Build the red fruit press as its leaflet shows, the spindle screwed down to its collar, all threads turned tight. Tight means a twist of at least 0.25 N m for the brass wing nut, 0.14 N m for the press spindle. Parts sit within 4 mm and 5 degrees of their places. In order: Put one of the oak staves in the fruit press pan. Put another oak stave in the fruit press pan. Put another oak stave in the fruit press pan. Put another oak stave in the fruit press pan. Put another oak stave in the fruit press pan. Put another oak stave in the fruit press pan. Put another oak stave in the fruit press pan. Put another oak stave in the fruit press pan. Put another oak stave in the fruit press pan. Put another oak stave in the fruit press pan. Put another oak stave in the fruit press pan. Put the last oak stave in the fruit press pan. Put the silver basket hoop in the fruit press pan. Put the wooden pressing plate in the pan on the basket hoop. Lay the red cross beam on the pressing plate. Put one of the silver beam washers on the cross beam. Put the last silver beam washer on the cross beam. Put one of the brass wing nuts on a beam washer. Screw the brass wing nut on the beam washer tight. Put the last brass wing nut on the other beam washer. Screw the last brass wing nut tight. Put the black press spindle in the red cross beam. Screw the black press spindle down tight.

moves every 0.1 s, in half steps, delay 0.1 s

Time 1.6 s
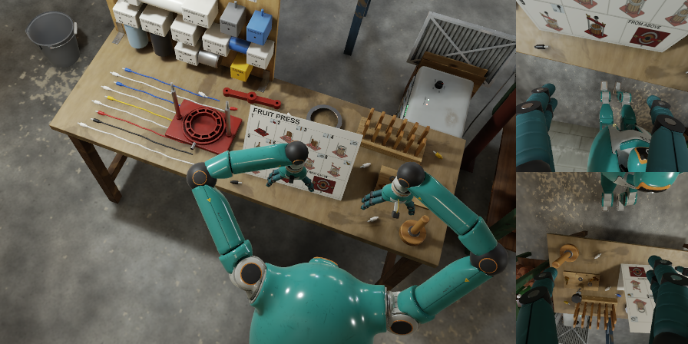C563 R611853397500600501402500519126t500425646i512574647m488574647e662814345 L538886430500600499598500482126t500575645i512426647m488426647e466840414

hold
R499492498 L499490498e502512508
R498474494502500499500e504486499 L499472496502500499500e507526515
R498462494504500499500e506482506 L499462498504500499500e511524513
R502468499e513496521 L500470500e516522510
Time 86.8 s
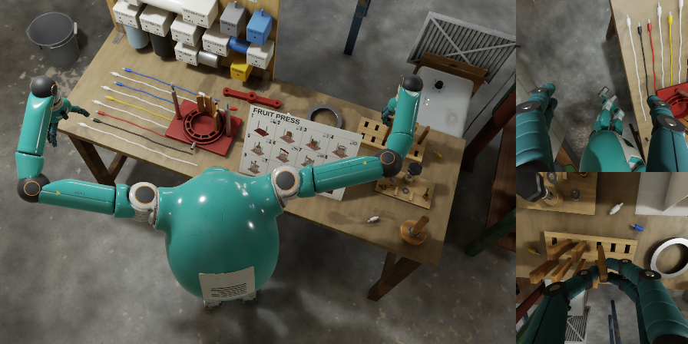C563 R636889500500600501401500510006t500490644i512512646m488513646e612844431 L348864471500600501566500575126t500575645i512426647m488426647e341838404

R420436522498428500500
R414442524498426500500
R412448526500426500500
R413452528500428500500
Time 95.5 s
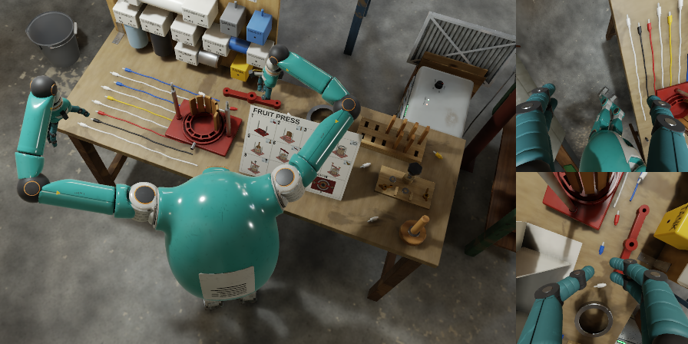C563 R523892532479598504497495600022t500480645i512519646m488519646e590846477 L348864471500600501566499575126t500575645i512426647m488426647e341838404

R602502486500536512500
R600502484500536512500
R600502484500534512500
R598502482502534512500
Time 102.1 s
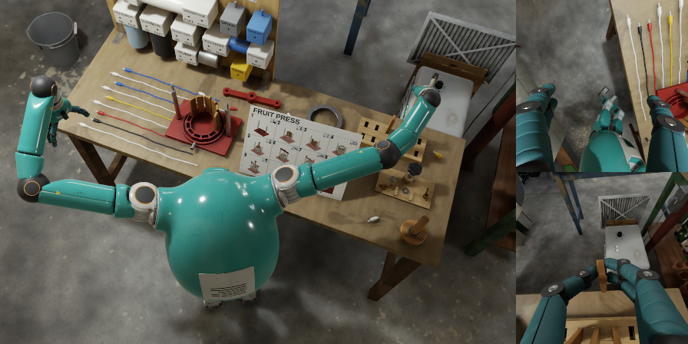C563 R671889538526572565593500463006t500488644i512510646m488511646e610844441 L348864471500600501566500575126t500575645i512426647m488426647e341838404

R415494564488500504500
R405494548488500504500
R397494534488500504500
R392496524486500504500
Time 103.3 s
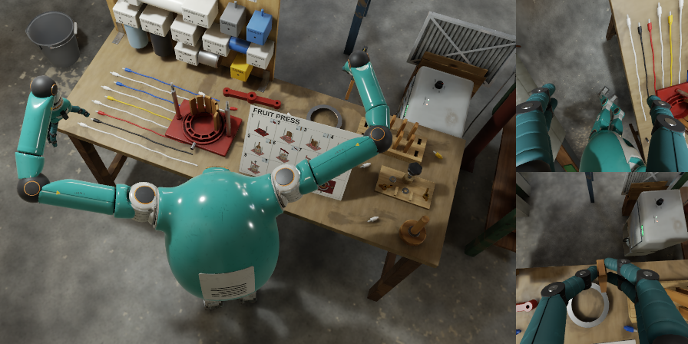C563 R605886550518588543593500462006t500488644i512510646m488511646e606842451 L348864471500600501566500575126t500575645i512426647m488426647e341838404

R394488484492500504500
R394486482492500502500
R394484480
R396480478
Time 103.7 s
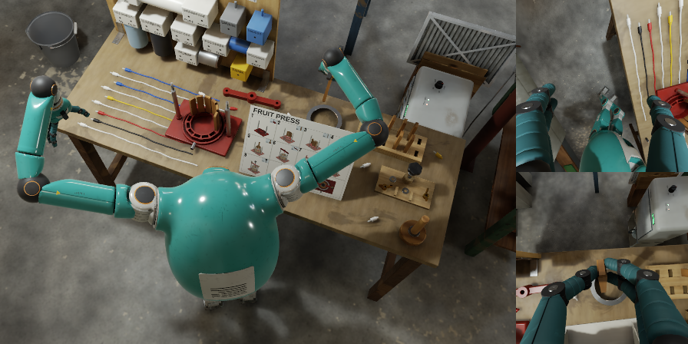C563 R579883546517591539592499462006t500488644i512510646m488511646e602840458 L348864471500600501566500575126t500575645i512426647m488426647e341838404

R396478476e477484530
R398476476
R397474474502500500500
R397474472504500498500
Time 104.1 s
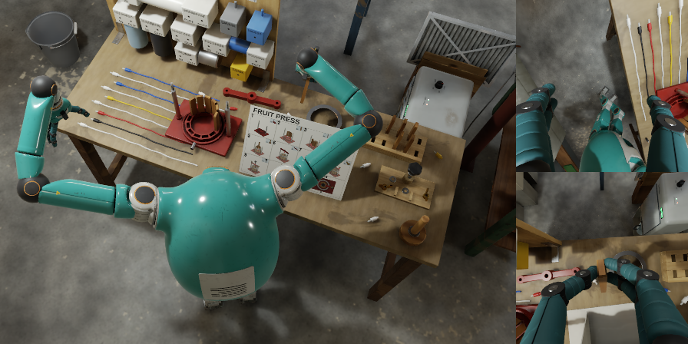C563 R555878541517590539592500462006t500488644i512510646m488511646e597837465 L348864471500600501566500575126t500575645i512426647m488426647e341838404

R399472472506500498500
R399472472508500498500e455478541
R397472472508500496500e447472543
R397472472510500496500e439472545
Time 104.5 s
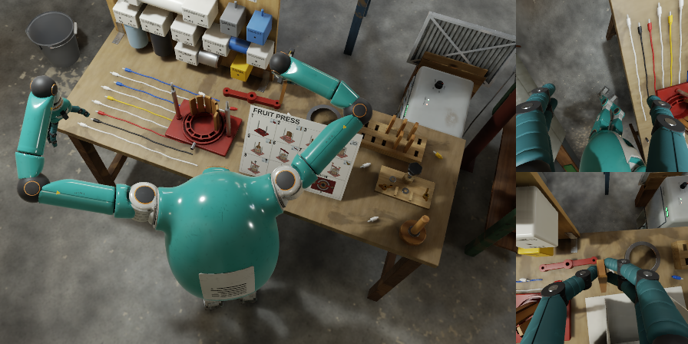C563 R533871534519588545592500462006t500488644i512510646m488511646e587832474 L348864471500600501566500575126t500575645i512426647m488426647e341838404

R397474474512500496500e431472545
R398478476512500496500e423472546
R396482476512498494500e413474544
R394486476512498494500e405464534
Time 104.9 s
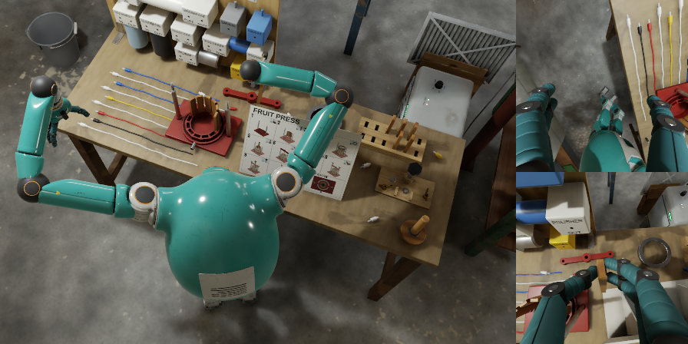C563 R513866530521583552592500462006t500488644i512510646m488511646e575828481 L348864471500600501566500575126t500575645i512426647m488426647e341838404

R394490480512500496500e398452520
R394496482514500496500e390448508
R392504486514500496500e384466510
R392510488512500496500e380470500 Le502500500
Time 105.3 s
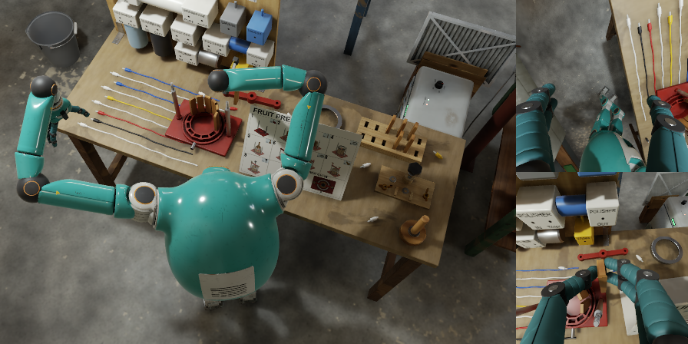C563 R489864525525576560592500462006t500488644i512510646m488511646e552819486 L348863471500600501566499575126t500575645i512426647m488426647e341838404

R392520492512500496500e378476492
R394520494512500496500
R396530494510498496500
R402544498510498496500
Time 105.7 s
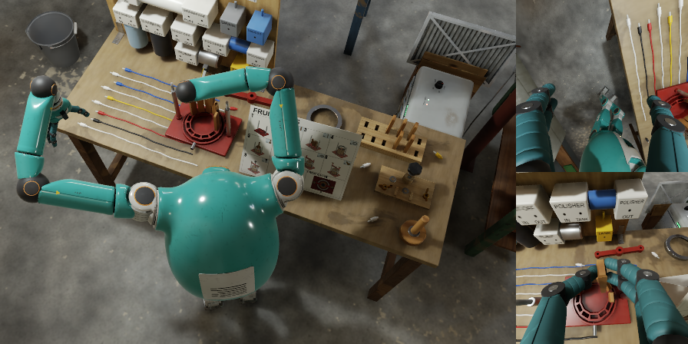C563 R465868524528570566592500461006t500488644i512510646m488511646e525814486 L348863471500600501566499575126t500575645i512426647m488426647e341838404

R408554500508500498500
R416568500506500500500
R432580499506498500500
R452586499
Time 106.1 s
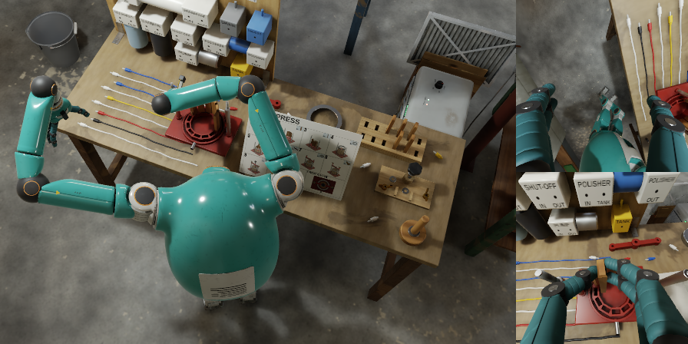C563 R446882524529566569592500461006t500488644i512510646m488511646e503823485 L348864471500600501566500575126t500575645i512426647m488426647e341838404

R474576501
R490556500
R498528500t500525486m500478488
hold
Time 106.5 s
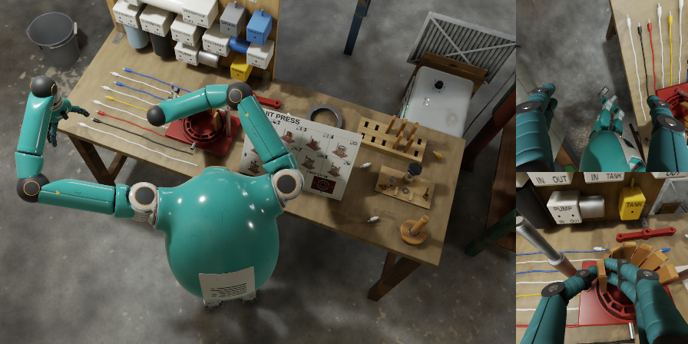C563 R440896524529565571592500462006t500488644i512510646m488511646e494833485 L348864471500600501566500575126t500575645i512426647m488426647e341838404

hold
R500504506502506498500
R500510510504510496500
R500512506502508496500
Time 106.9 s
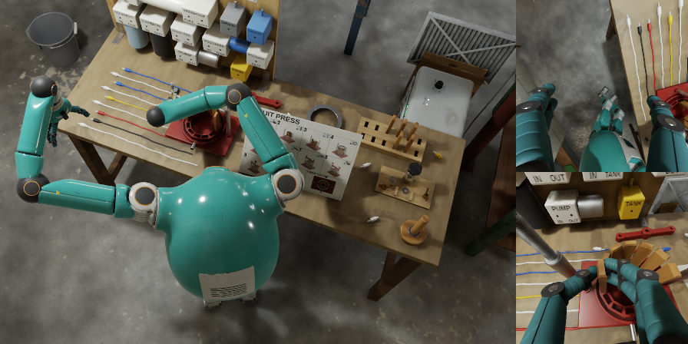C563 R441898525533563570591499458006t500488644i512510646m488511646e492836484 L348864471500600501566499575126t500575645i512426647m488426647e341838404

R500510504502506498500
R500514500
R500516500
R502520500
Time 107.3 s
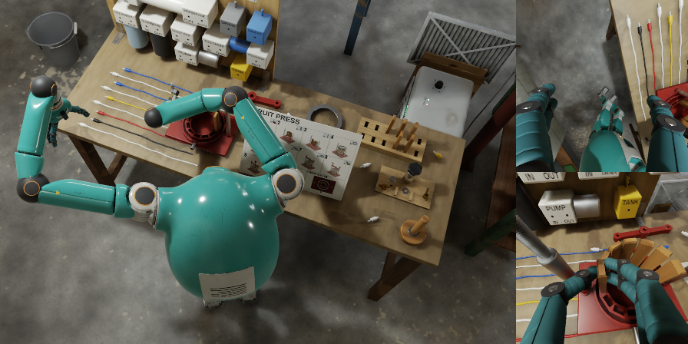C563 R441900525535562570590499456006t500488644i512510646m488511646e490837484 L348864471500600501566499575126t500575645i512426647m488426647e341838404

R502524500
R500526500
R498524500
R500516500
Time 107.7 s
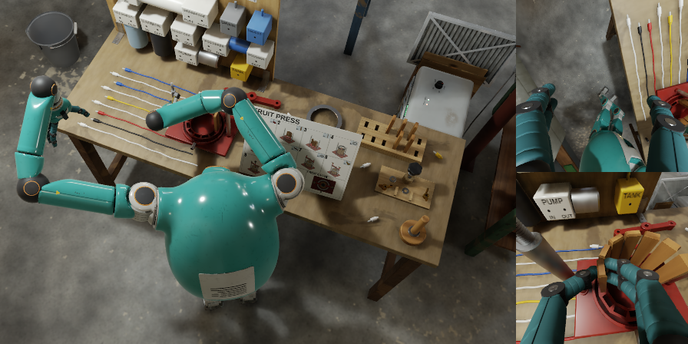C563 R441906525535562570590499456006t500488644i512510646m488511646e489841485 L348864471500600501566499575126t500575645i512426647m488426647e341838404

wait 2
R500504500
Rt500519491i500483492m500483492
Rt500507498i500494498m500494498
Rt500499500i500501500m500501500
Rt500498500i500502500m500502500
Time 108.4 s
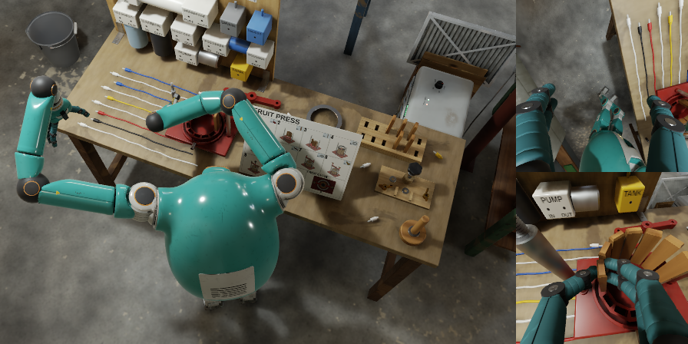C563 R441906525535562570590499456007t500487645i512511647m488512646e489841485 L348864471500600501566499575126t500575645i512426647m488426647e341838404

Rt500497500i500503500m500503500
Rt500496500i500504500m500504500
Rt500494500i500507500m500505500
Rt500496500i500505500
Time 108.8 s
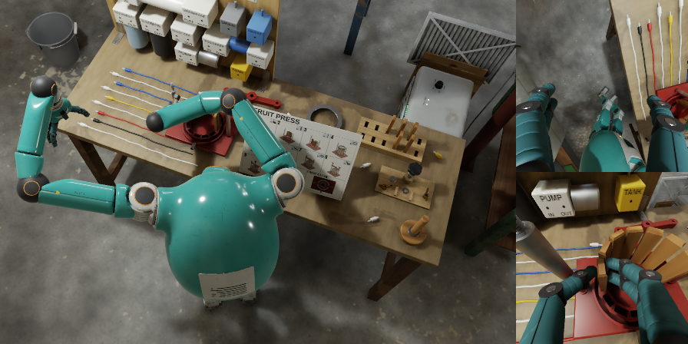C563 R441907525535562570590499456013t500484645i512514647m488515646e489841485 L348864471500600501566500575126t500575645i512426647m488426647e341838404

hold
hold
R500496500
R500478500
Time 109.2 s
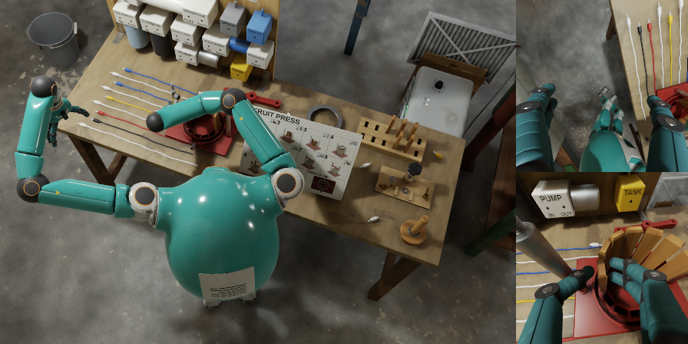C563 R441907525535562570590499456021t500480645i512519647m488518646e489841485 L348864471500600501566499575126t500575645i512426647m488426647e341838404

R502456500
R514434494
R528422485
R548418479e542422489
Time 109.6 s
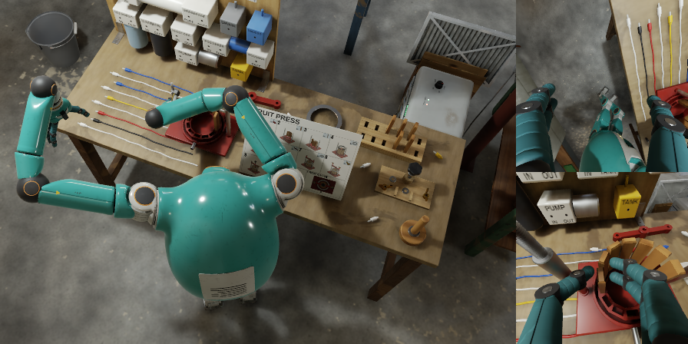C563 R442898525535562570590499456021t500480645i512519647m488519646e492836485 L348864471500600501566499575126t500575645i512426647m488426647e341838404

R562420475498506498500e552412481
R569424473494518500500e548418475
R572432475492530504500e541432471 Le502496498
R570438479492540506500e533436465
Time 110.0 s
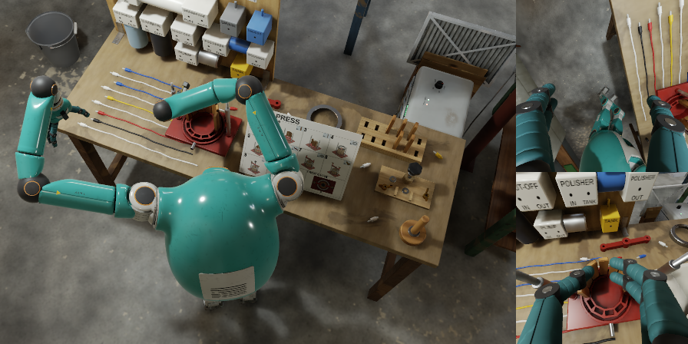C563 R456878518540564566586499449022t500480645i512519647m488519646e505814479 L348863471500600501566499575126t500575645i512426647m488426647e341838404

R568454481490544506500e530460479
R566452485490544508500e538472491
R570458487490544508500e546478497
R572466489492546508500e542474489
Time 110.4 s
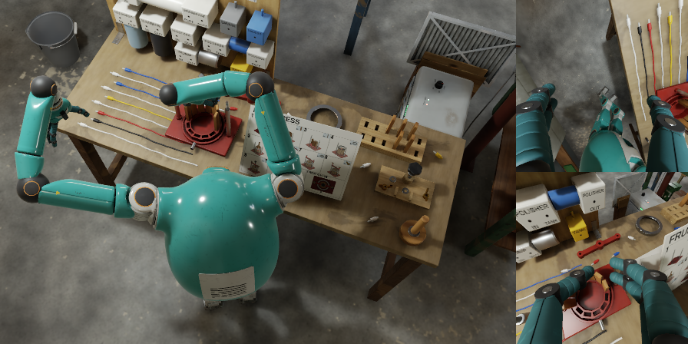C563 R470868514552570549569499428022t500480645i512519647m488519646e511808476 L348864471500600501566499575126t500575645i512426647m488426647e341838404

R574470489494546508500e546472485
R576474491494544510500e556480493
R580478492494544510500
R580484494496542512500
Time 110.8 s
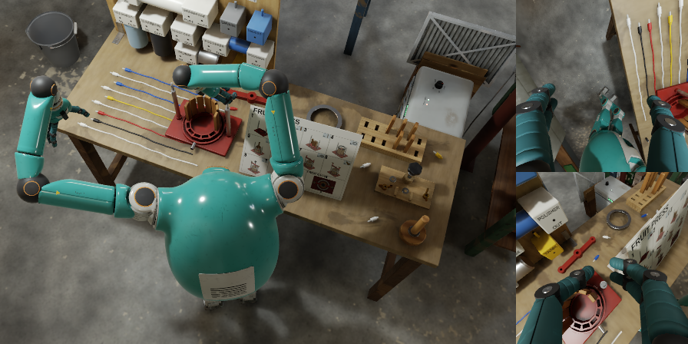C563 R488861511559578523537499407022t500480645i512519647m488519646e526802475 L348864471500600501566499575126t500575645i512426647m488426647e341838404

R580488496498542512500
R582492496498544510500
R582494496498544512500
R582498498500542512500
